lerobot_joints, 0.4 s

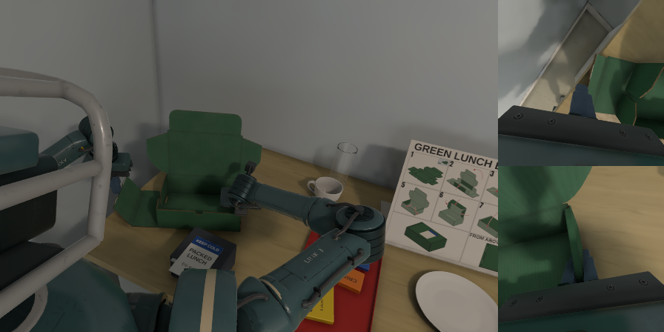R joints 92 53 -110 101 -127 52 -116, 579 -269 26, 60 -1 -80, 0 -100 1, 9. L joints 67 14 -53 74 -126 103 -134, 571 81 67, 15 -5 -99, 0 -100 5, 0. Torso joints 376. Base. Camera -162 -225 719, 80 -6 -59, -1 -100 9
{"right_j1.pos": 92.4, "right_j2.pos": 53.2, "right_j3.pos": -109.8, "right_j4.pos": 100.8, "right_j5.pos": -126.6, "right_j6.pos": 51.6, "right_j7.pos": -115.8, "right_grip.pos": 9, "left_j1.pos": 67.3, "left_j2.pos": 13.7, "left_j3.pos": -53.3, "left_j4.pos": 73.6, "left_j5.pos": -125.9, "left_j6.pos": 102.8, "left_j7.pos": -134.0, "left_grip.pos": 0, "t1.pos": 375.6, "forward.pos": 0.0, "left.pos": 0.0, "turn_left.pos": 0.0}

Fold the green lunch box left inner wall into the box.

{"right_j1.pos": 90.5, "right_j2.pos": 53.0, "right_j3.pos": -110.4, "right_j4.pos": 100.6, "right_j5.pos": -131.2, "right_j6.pos": 50.4, "right_j7.pos": -112.6, "right_grip.pos": 7, "left_j1.pos": 67.2, "left_j2.pos": 13.1, "left_j3.pos": -53.6, "left_j4.pos": 72.7, "left_j5.pos": -125.8, "left_j6.pos": 102.3, "left_j7.pos": -134.5, "left_grip.pos": 0, "t1.pos": 374.5, "forward.pos": 0.0, "left.pos": 0.1, "turn_left.pos": 0.0}
